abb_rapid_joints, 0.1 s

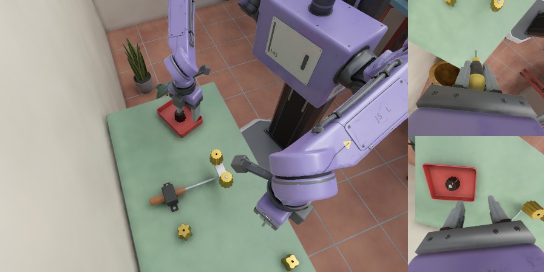R joints 135 18 45 100 -27 -73 54, 482 -79 132, 0 0 -100, -35 94 0, 54. L joints 157 15 2 78 14 -96 128, 536 340 295, -2 0 -100, -99 -17 2, 28. Torso joints 675. Base. Camera 713 376 823, -27 -43 -86, -81 58 -3
T_ROB_R: MoveAbsJ [135.5,17.6,44.9,100.4,-26.5,-73.2,53.6], vmax, fine, tool0;
T_ROB_R: g_MoveTo 54.4;
T_ROB_L: MoveAbsJ [157.3,15.3,1.8,77.8,13.8,-96.5,127.5], vmax, fine, tool0;
T_ROB_L: g_MoveTo 28.3;
Set_torso [674.9];
Set_base [0.0,0.0,0.0];

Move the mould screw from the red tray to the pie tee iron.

T_ROB_R: MoveAbsJ [137.6,23.6,39.9,105.1,-29.5,-71.5,55.2], vmax, fine, tool0;
T_ROB_L: MoveAbsJ [157.3,15.4,1.8,77.9,13.7,-96.2,127.4], vmax, fine, tool0;
T_ROB_L: g_MoveTo 0.0;
Set_torso [676.2];
